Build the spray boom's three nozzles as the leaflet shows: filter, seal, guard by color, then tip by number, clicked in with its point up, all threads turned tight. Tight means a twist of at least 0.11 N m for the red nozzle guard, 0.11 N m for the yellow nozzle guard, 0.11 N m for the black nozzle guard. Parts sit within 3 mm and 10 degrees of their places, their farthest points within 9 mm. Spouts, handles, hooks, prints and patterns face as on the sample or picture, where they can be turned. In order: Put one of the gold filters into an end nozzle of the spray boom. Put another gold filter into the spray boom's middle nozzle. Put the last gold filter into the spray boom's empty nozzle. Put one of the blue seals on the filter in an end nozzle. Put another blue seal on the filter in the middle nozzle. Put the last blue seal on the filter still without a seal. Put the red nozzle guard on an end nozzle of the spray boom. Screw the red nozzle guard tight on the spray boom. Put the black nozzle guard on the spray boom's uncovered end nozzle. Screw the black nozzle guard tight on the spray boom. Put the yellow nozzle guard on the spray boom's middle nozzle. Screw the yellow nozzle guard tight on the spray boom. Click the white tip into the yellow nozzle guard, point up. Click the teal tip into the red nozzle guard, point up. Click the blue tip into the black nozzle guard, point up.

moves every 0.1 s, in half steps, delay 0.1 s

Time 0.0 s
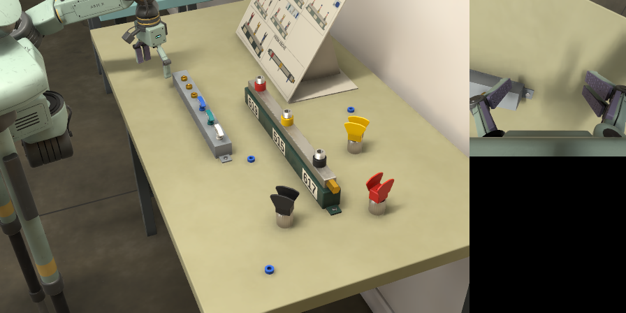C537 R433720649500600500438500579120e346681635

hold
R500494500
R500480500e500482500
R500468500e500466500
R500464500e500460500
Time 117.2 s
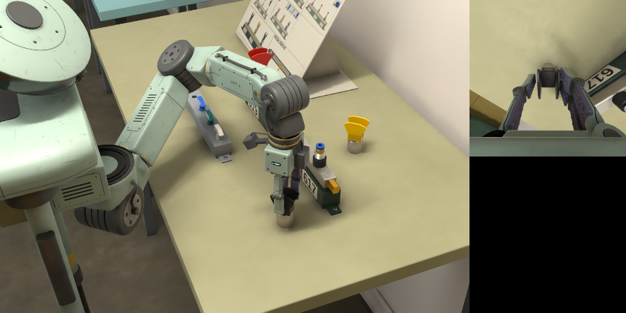C537 R518711491500600500542500591040e465670561

hold
hold
R500500500500500500493
hold
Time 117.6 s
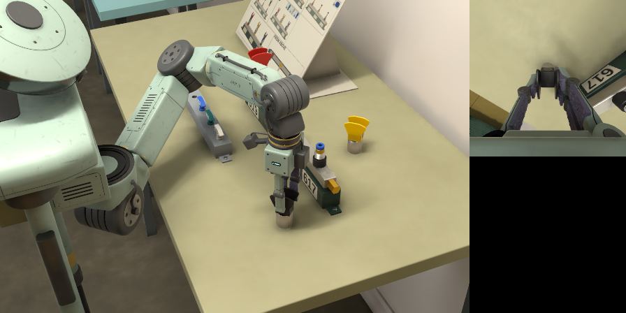C537 R518711491500600500542500591033e465670561

hold
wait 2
R500480500
R501458502
R504428505
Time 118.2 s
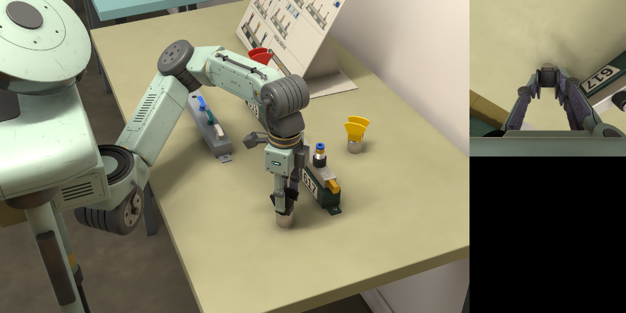C537 R518708492500600500542500591032e465669560

R511404513e496462480
R523396530500498500500e495460476
R536402548e500468478
R550420566500498500500e508480482
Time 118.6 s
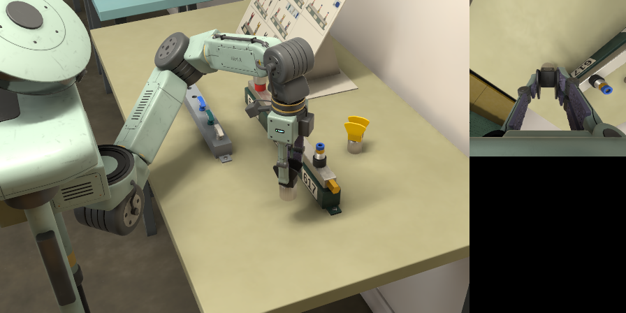C537 R521690495500600500542500591032e464663557

R560440580e506480483
R562466581502498499500e502482484
R557484572e501484487
R543498554e504494494
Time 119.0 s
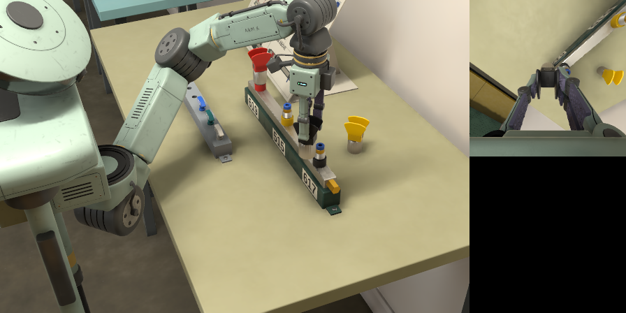C537 R534677512499600499541501591032e466658552

R527504535e504500499
R513506516
hold
hold
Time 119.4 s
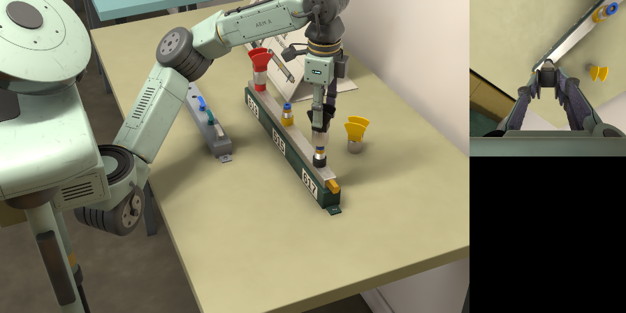C537 R539677518500600500540500591032e467658552

hold
R501514502
R501528504
R501534504
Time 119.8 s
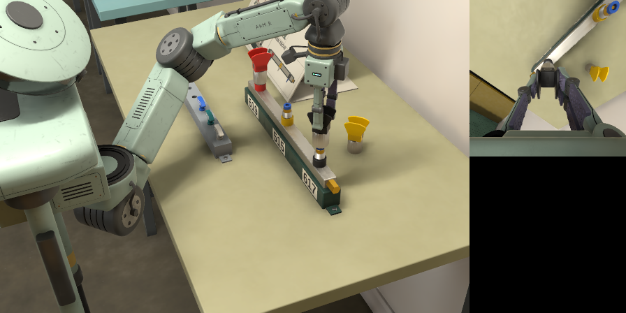C537 R539679518500600500540500591032e467659553

R499532503
R500526500
R500520500
hold
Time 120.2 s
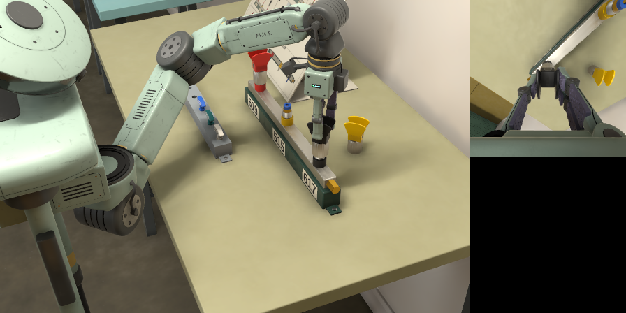C537 R539685518500600500540500591033e466662555

hold
R500504500500530500504e503508503
R500504500500562500500
R501504502498584501500e516526507
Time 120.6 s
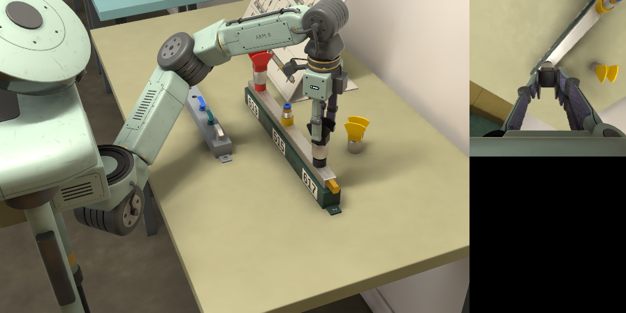C537 R539686518500600500554499584032e466663556

R501504502498594501500e510516504
R500504500500598500500e503508503
R500504500500598500500e501504502
R500504500500600500500e501502502
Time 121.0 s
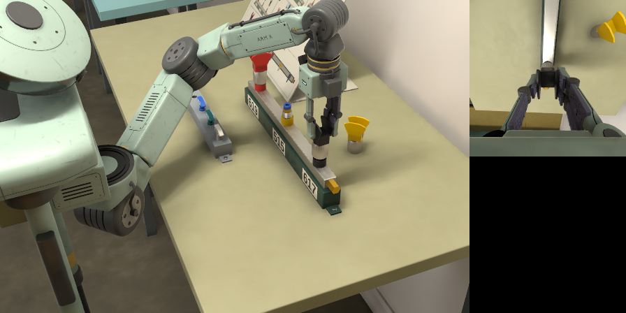C537 R539686519500600500597500524032e469667557

R500504500500602500500e501502502
R500504500500598500500e501502502
R500504500501600502500e500502500
R498504501500602500500e500500500
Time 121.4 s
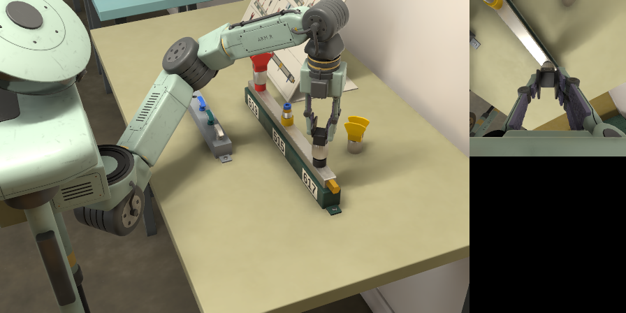C537 R539686518500600500588500453032e469667557

R498504501500598500500e498500501
R498502501501590502500e500500500
R498502501500576500500e501502502
R498502501500548500500
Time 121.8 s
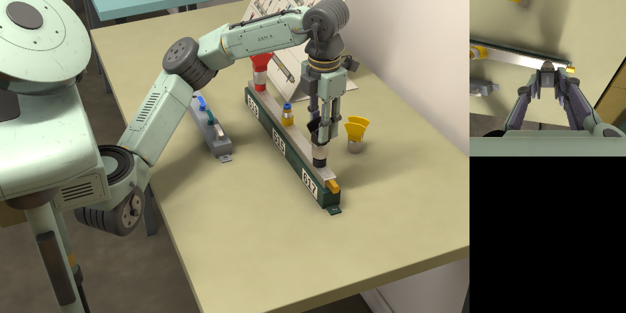C537 R539686518500600500542500409032e469667557

hold
R498502501500504500500
hold
hold
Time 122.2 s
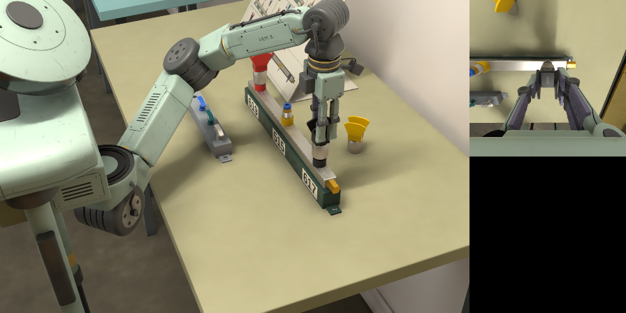C537 R539686518500600500535500406032e469667557

R498504501500500500510
hold
hold
hold
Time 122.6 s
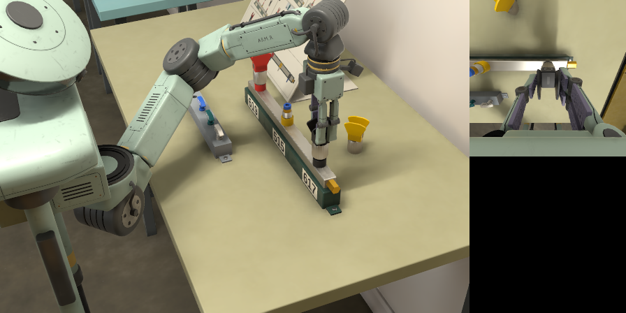C537 R539686519500600500535500406043e469668557

R500498500500496500527
R500498500500474500500e492486497
R500500500500446500500
R500500500501422502500e481470490
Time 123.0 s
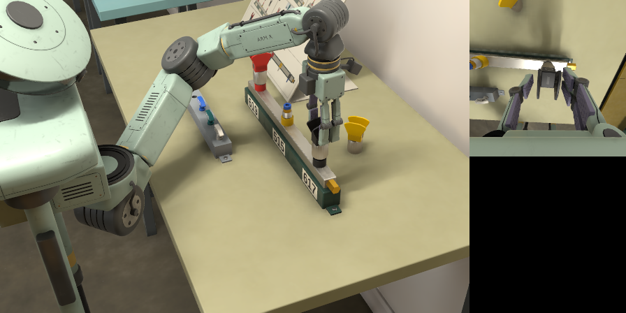C537 R539686519500600500553500415061e467665557

R500500500500404500500
R500498500500396500500
R500500500500394500500e491486495
R500500500500392500500e497496499
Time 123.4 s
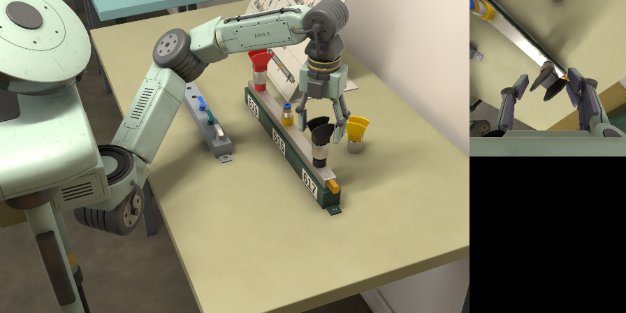C537 R539686518500600500593500464070e464660555

R500500500500392500500e497496499
R500500500500394500500e501502502
R500500500500394500500e500502500
R500500500500394500500e500502500
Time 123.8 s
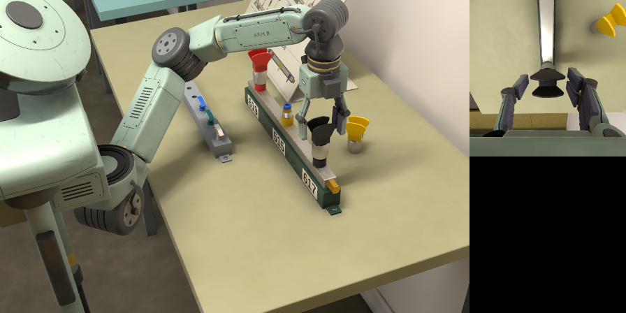C537 R539686518500600500587500550070e464660555

R501500502500392500500e501502502
R500500500500392500500e500498500
R500500500500394500500e503504501
R500500500500400500500
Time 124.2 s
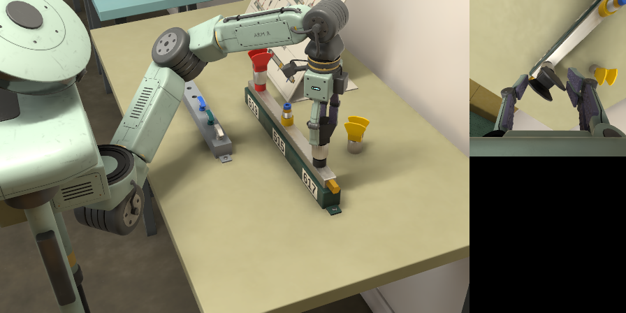C537 R539686519500600500534500594070e464660555

R500500500500410500480e503504501
R500500500500430500500
R500502500500452500460
R500500500500470500462
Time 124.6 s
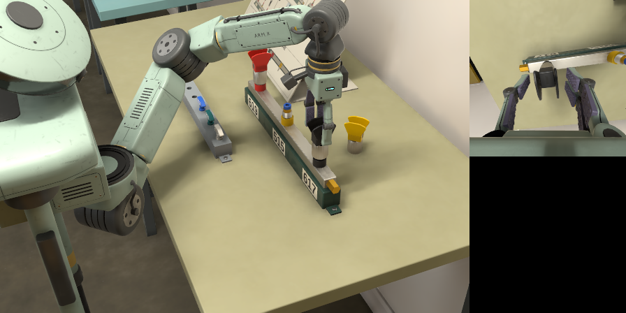C537 R539686519500600500472500596058e464659555

R500498500500492500500
R500500500500530500500
R500502500500568500500
R501502502500594500500e522534513
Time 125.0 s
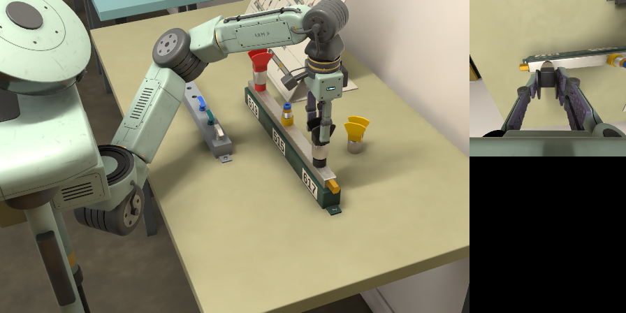C537 R539686518500600500482500598033e464660555

R500502500500608500500
R500502500500614500492e517524506
R500502500500612500500e504508500
R500502500500612500500e500502500
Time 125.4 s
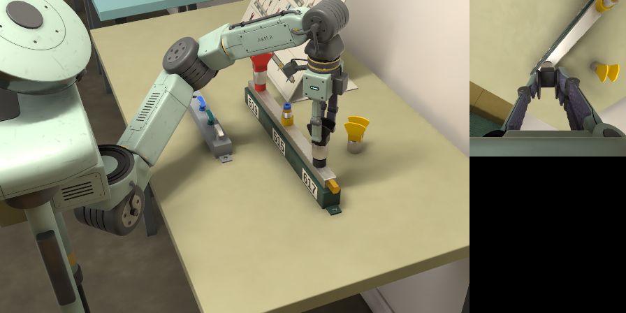C537 R539686518500600500557500582033e469667557

R500502500500614500500e501504502
R500502500500612500500e500498500
R500502500500612500500e500498500
R500502500500614500500e500500500
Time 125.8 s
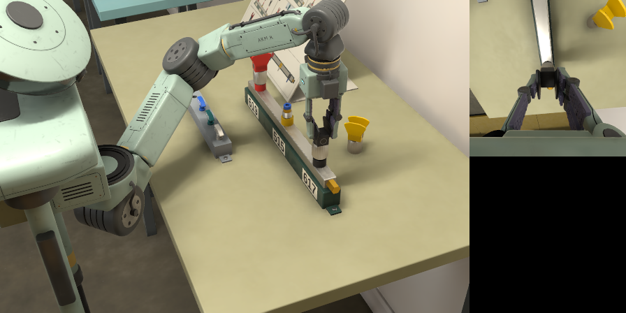C537 R539686518500600500600500502033e469667557

R500502500500612500504e502502499
R500502500500610500500e500500500
R500502500500610500500e500500500
R500502500500604500500e500500500
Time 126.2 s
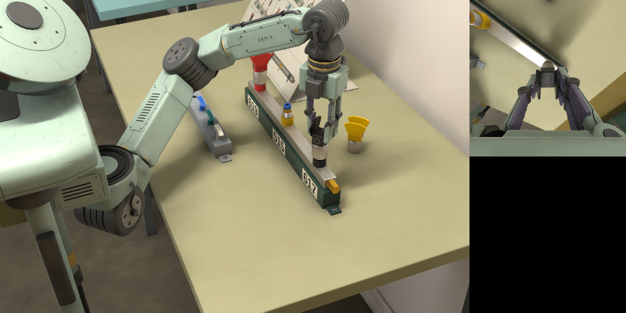C537 R539686518500600500576500435033e469667557

R500502500500586500500e500500500
R500502500500552500500
R500502500500518500500
hold
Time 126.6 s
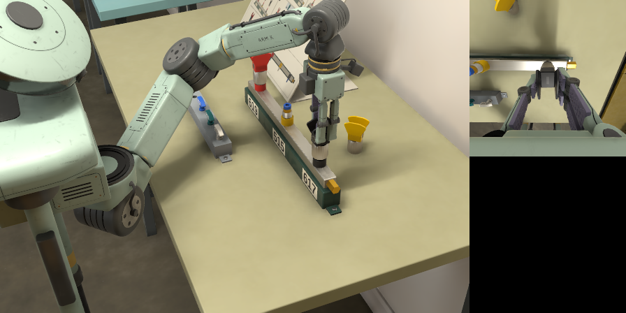C537 R539686518500600500535500406033e469667557

hold
R500502500500500500510
hold
hold
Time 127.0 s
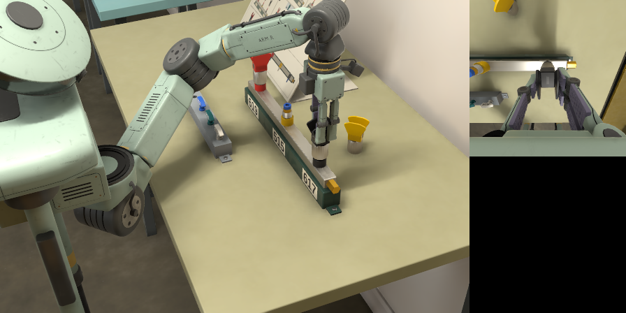C537 R539686518500600500534500406036e469667557

hold
R500498500500486500526
R500498500500460500500e490484497
R500500500500432500500
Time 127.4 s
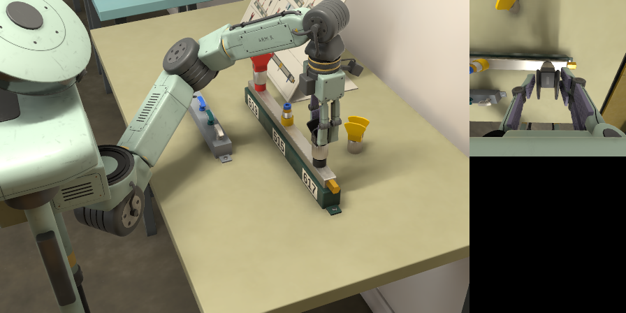C537 R539686518500600500546500411053e468666557

R498500501500408500500e477466492
R500500500500396500500
R500498500500396500500e486480493
R500500500500394500500
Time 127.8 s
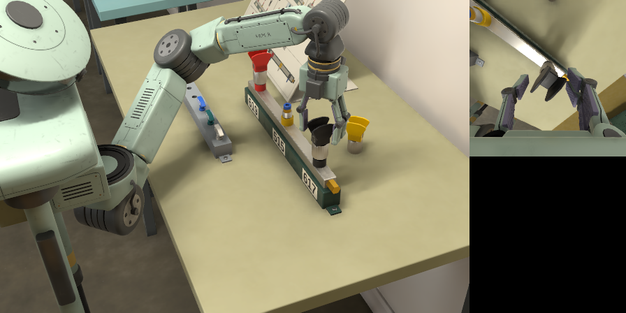C537 R539686518500600500593500464069e464660555

R500500500500394500500e497498499
R498500501500394500500e503504501
R500500500500392500500e503504501
R500500500500392500500e503504501
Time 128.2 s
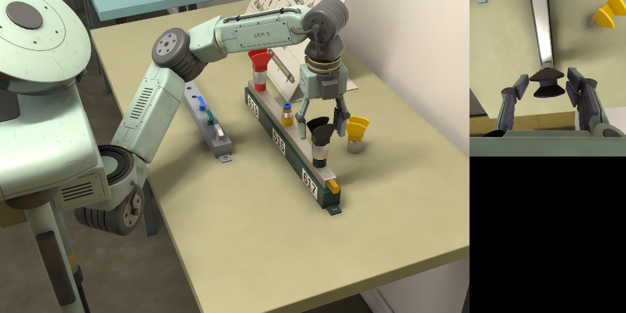C537 R539687518500600500595500532069e464660555

R500500500500392500500
R500500500500394500500e501502502
R500500500500392500500e503504503
R502502499500398500500e503504501
